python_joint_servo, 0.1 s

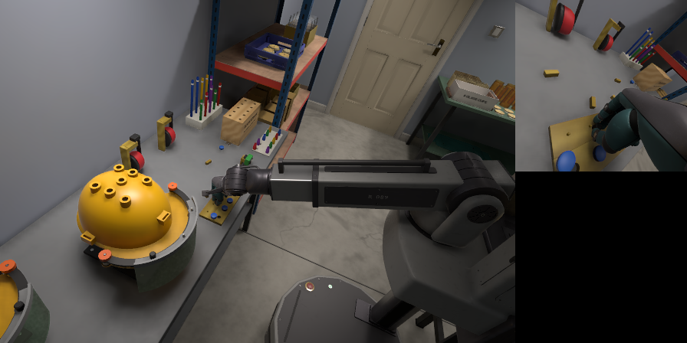R joints -11 72 91 -38 -57 77, 665 33 28, 0 0 -100, 66 -75 0, 6, tips 15 38 122, 23 60 122, 7 59 123, -8 31 74, -17 31 65. Torso joints 689. Base. Camera 395 671 782, 18 -74 -65, -91 -38 18
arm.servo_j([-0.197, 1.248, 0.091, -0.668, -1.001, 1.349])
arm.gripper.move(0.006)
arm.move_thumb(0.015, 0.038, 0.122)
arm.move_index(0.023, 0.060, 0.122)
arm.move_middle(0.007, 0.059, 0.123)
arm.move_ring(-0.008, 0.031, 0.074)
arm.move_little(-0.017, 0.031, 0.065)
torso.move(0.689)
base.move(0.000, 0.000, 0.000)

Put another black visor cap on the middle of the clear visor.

arm.gripper.move(0.000)
arm.move_thumb(0.016, 0.048, 0.118)
arm.move_index(0.023, 0.056, 0.121)
arm.move_middle(0.006, 0.053, 0.121)
arm.move_ring(-0.008, 0.030, 0.070)
arm.move_little(-0.016, 0.030, 0.061)
